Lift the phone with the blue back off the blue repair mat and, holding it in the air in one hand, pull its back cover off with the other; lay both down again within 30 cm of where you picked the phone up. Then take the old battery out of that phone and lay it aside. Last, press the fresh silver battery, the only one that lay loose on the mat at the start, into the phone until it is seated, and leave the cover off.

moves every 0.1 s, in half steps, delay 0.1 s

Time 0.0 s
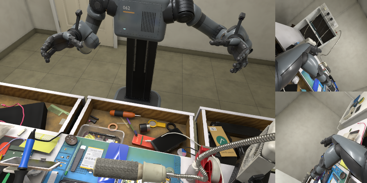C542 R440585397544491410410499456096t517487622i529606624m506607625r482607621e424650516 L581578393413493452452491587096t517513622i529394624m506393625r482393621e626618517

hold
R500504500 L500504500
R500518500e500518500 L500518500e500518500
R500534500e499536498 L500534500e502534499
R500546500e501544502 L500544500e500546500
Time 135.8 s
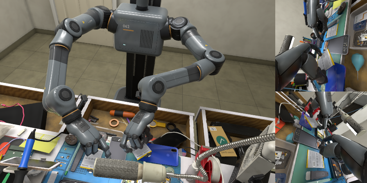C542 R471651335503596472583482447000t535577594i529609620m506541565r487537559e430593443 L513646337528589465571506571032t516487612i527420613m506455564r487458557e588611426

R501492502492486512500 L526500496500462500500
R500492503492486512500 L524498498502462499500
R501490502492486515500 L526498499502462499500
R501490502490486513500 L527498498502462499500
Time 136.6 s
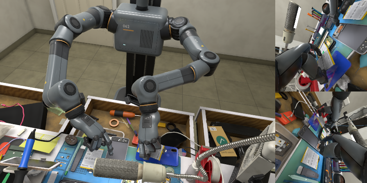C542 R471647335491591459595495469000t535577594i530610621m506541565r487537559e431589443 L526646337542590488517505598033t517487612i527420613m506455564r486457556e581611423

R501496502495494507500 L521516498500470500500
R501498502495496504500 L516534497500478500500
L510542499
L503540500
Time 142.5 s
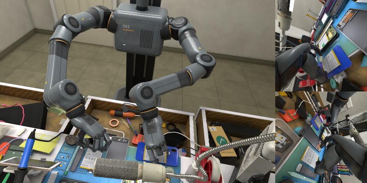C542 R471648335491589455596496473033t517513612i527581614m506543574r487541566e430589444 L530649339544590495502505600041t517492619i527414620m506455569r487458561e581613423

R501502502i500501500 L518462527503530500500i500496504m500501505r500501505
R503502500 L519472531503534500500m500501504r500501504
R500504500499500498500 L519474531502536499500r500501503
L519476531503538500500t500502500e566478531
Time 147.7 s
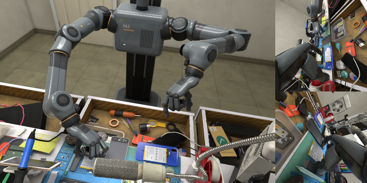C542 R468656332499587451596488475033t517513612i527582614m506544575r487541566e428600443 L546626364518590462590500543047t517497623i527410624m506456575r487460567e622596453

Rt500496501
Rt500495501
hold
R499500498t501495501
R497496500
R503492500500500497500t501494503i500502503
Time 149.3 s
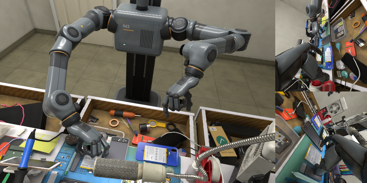C542 R471654332503588452596484476043t517506618i527586620m506544575r487541566e429600443 L546626364518590462590500543047t517497623i527410624m506456575r487460567e622596453

R503504500
R503504500500498500500
R503504500
R500504500
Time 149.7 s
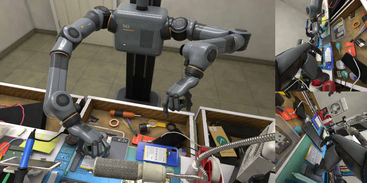C542 R471655332504588452596484477043t517506618i527586620m506544575r487541566e429601442 L546626364518591462590500543047t517497623i527410624m506456575r487460567e622596453

R500506500
R500506500
hold
R500500500
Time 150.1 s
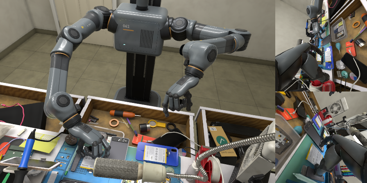C542 R471656332503588452596484477043t517506618i527586620m506544575r487541566e429602442 L546626364518590462590500543047t517497623i527410624m506456575r487460567e622596453

Rt501500501
hold
hold
hold
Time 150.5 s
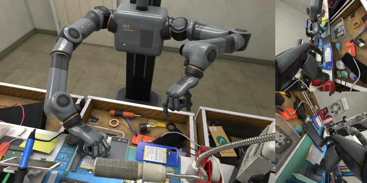C542 R471656332503588452596484477042t517506619i527586620m506544575r487541566e429602442 L546626364518590462590500543047t517497623i527410624m506456575r487460567e622596453

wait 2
R497500500
R496500501
R494502500
R494500500
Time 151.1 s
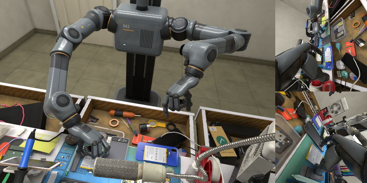C542 R471656332503588452596484477042t517507619i527586620m506544575r487541566e429602442 L546626364518590462590500543047t517497623i527410624m506456575r487460567e622596453

R496500501t500500499
R496500501
Rt500499499
hold
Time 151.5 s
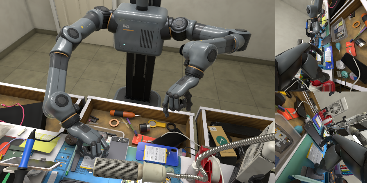C542 R470656332503588452596484477041t517508618i527586620m506544575r487541566e429602443 L546626364518590462590500543047t517497623i527410624m506456575r487460567e622596453

Rt500498500
hold
R498500501
R497500500t500499501
R497498500
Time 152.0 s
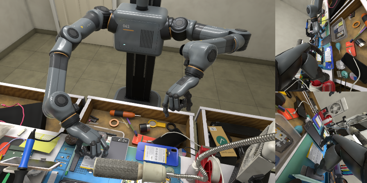C542 R470656332503588452596484477042t517506618i527586620m506544575r487541566e429602443 L546626364518590462590500543047t517497623i527410624m506456575r487460567e622596453

R498494501
R500492500500500506500t500502498i500498499
R500496497500502516500t500507500i499493500m500500498r500500499
R503504497500502521500t500512499i499488499m500500497r500500497
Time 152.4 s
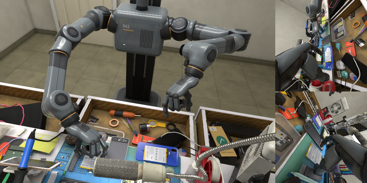C542 R469655332498588452597489476039t517509617i527584619m506544575r487541566e429599442 L546626364518590462590500543047t517497623i527410624m506456575r487460567e622596453

R502506499499502514500t501518498i499483497
R500506500t500499495i500502495m500500501r500499501
R497506500t500497500i501504500m500500501
R500506500t499488500i501511500m500500502
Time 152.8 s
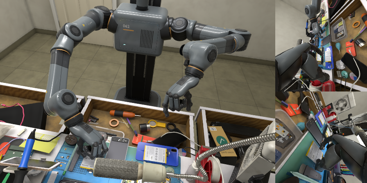C542 R469656332493587452597495476028t517516615i527577616m506544574r487540566e431598442 L546626364518590462590500543047t517497623i527410624m506456575r487460567e622596453

Rt500496500i500503499
R500500500t501506498i500493497m500500499r500501498
Rt500498499i500502499m500500501r500500501
Rt500500499i500500499m500499500r500500501
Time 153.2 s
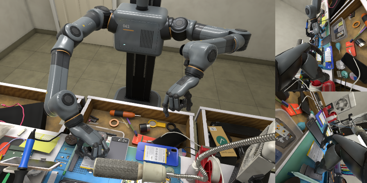C542 R469657332493587452597495476029t518515615i527577615m506544574r487540565e431599442 L546626364518591462590500543047t517497623i527410624m506456575r487460567e622596453

R500500500t499495499i500505499m500500501
R500504500t500501500i500499500
R500506500t500499498i500502499
R500508500
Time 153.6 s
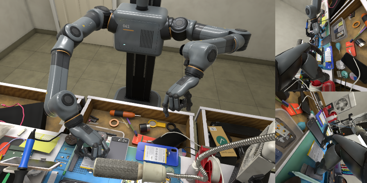C542 R469657331493587452597495476033t517512614i527580614m506544575r487540567e431599442 L546626364518590462590500543047t517497623i527410624m506456575r487460567e622596453

R501508502
R501510502503500500500i500501500
R500500500500500500500
hold
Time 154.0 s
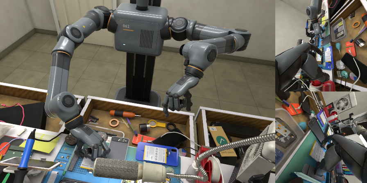C542 R469658332493587452597495476035t517511612i527581613m506544575r487540567e431600442 L546626364518590462590500543047t517497623i527410624m506456575r487460567e622596453

R500496500500500500500
hold
R500498500
hold
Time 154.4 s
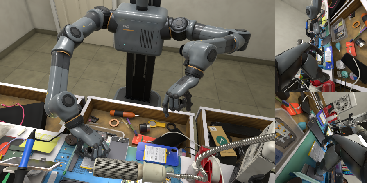C542 R469658331493587452597495476035t517511612i527582613m506544575r487540567e431600442 L546626364518591462590500543047t517497623i527410624m506456575r487460567e622596453

hold
R500502500
hold
R501504502
hold
R498502501
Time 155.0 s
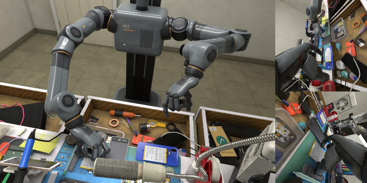C542 R469658332493587452597495476035t517511612i527582613m506544575r487540567e431600442 L546626364518591462590500543047t517497623i527410624m506456575r487460567e622596453

hold
hold
Rt500503496
R500502500t500504500i499495500m500500499r500500499
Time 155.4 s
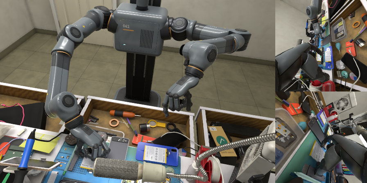C542 R469658332493587452597495475035t517511612i527582614m506544575r487540567e431600442 L546626364518590462590500543047t517497623i527410624m506456575r487460567e622596453

Rt500504500m500500497r500500498
R500504500t500503501i499494498r500500497
Rm500500497
Rt501504499i500495498m500500497r500501498
